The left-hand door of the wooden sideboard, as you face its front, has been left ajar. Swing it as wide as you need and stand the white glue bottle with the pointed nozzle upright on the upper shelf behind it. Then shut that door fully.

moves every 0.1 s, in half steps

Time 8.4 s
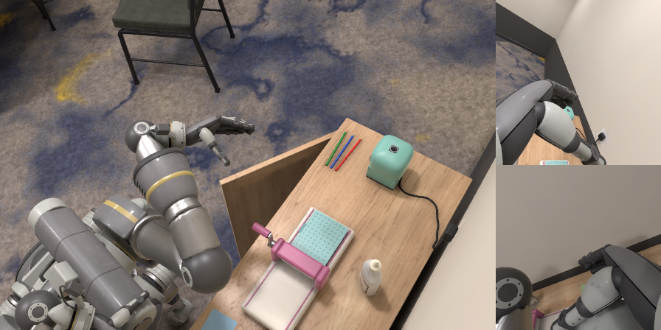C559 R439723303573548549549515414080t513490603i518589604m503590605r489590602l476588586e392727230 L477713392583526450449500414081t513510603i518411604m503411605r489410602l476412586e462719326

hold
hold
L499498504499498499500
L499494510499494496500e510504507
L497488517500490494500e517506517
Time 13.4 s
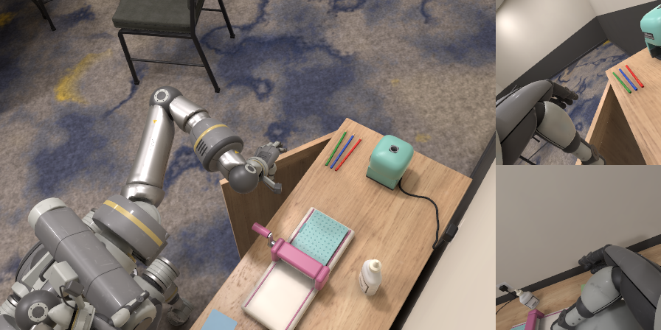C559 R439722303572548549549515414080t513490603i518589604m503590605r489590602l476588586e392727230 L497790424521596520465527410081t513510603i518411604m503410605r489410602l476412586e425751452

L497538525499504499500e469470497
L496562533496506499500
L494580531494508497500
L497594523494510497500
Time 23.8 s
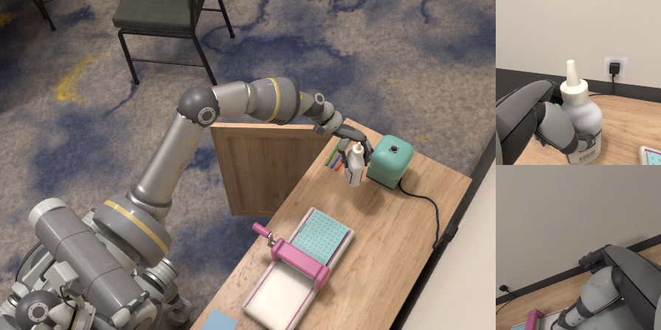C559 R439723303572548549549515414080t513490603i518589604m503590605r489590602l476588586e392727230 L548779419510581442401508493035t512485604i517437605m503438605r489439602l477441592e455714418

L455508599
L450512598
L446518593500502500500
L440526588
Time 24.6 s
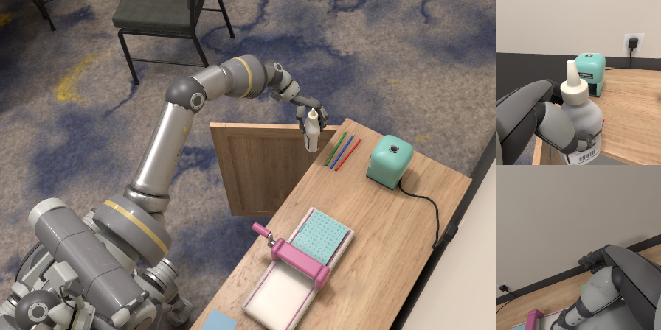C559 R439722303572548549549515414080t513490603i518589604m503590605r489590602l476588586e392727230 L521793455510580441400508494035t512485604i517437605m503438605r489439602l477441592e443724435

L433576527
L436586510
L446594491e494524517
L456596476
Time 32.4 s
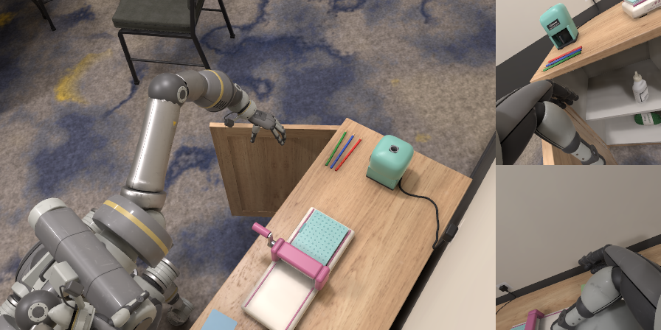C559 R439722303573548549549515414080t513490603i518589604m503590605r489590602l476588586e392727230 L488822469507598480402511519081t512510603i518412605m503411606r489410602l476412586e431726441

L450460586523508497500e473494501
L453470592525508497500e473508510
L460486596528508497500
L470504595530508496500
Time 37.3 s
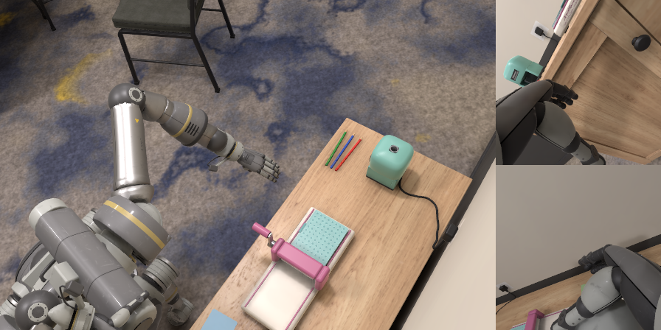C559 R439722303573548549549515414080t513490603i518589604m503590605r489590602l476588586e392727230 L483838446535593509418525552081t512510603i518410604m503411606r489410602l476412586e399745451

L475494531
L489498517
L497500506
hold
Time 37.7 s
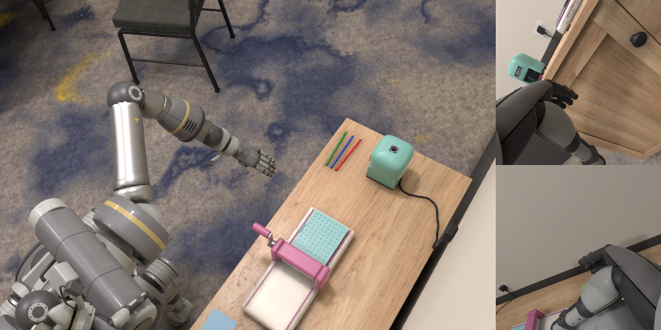C559 R439723303572548549549515414080t513490603i518589604m503590605r489590602l476588586e392727230 L480837449534593509418525552081t512510603i518410604m503411606r489410602l476412586e399742450

hold
hold
hold
hold
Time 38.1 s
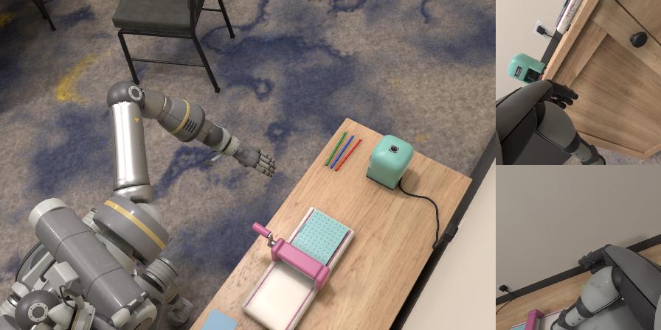C559 R439723303572548549549515414080t513490603i518589604m503590605r489590602l476588586e392727230 L480837449534593509418525552081t512510603i518410604m503411606r489410602l476412586e399742450

hold
hold
hold
hold
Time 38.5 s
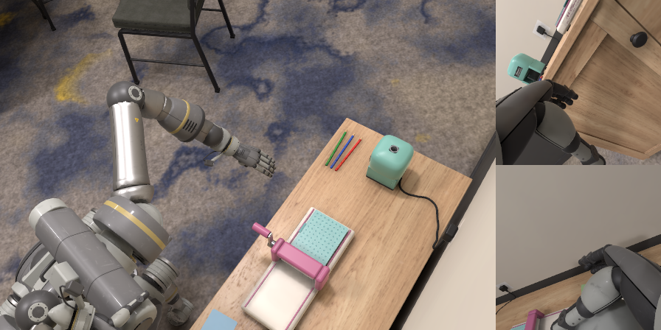C559 R439722303572548549549515414080t513490603i518589604m503590605r489590602l476588586e392727230 L480837449534593509418525552081t512510603i518410604m503411606r489410602l476412586e399742450

done
